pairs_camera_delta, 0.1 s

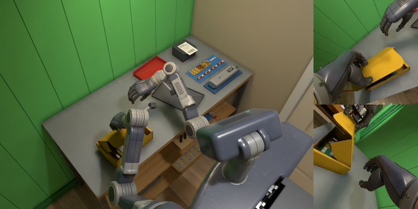R -98 -22 1325, -41 54 74, -80 18 -57, 39, tips 15 20 124, 21 74 126, 4 74 126, -13 75 122, -27 76 109. L -137 110 1147, 0 63 77, 70 55 -46, 45, tips 15 -17 125, 21 -77 125, 4 -77 125, -13 -78 121, -28 -79 109. Base. Camera 1147, -1 -64 -77

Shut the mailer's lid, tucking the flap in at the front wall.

R: position x=-30 y=+14 z=+5 rotation rx=+7.9 ry=-2.0 rz=-9.5 grip=+2 thumb thumb_x=+1 thumb_y=-1 thumb_z=+0 index index_x=+0 index_y=+1 index_z=+0 middle middle_x=+0 middle_y=+1 middle_z=+0 ring ring_x=+0 ring_y=+1 ring_z=+0 little little_x=+0 little_y=+1 little_z=+0 | L: position x=+0 y=+0 z=+0 grip=+1 thumb thumb_x=+0 thumb_y=+0 thumb_z=+0 index index_x=+0 index_y=+0 index_z=+0 middle middle_x=+0 middle_y=+0 middle_z=+0 ring ring_x=+0 ring_y=+0 ring_z=+0 little little_x=+0 little_y=+0 little_z=+0 | base forward=+0 left=+0 turn_left=+0.0
